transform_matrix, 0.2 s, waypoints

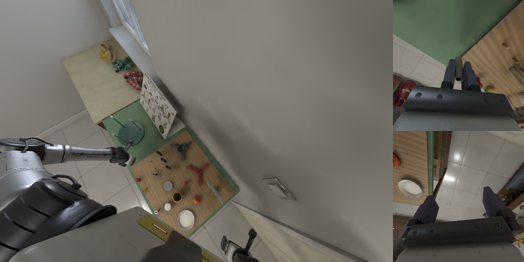R 50 -250 203, 0 0 -100, 0 -100 0, 94. L 141 477 78, -1 0 -100, 10 -100 -1, 17. Base. Head 27 68. Camera 211 26 960, 33 17 -93, 46 -89 0
right matrix: 1.000 0.000 0.000 0.050 0.000 -1.000 -0.002 -0.250 0.000 0.002 -1.000 0.203; gripper: 0.094
left matrix: 0.995 0.096 -0.009 0.141 0.096 -0.995 0.004 0.477 -0.009 -0.005 -1.000 0.078; gripper: 0.017
base: 0.000 0.000 0.000
head: 0.476 1.186

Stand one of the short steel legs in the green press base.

left matrix: 0.980 0.199 -0.010 0.150 0.199 -0.980 0.003 0.482 -0.009 -0.005 -1.000 0.128; gripper: 0.015
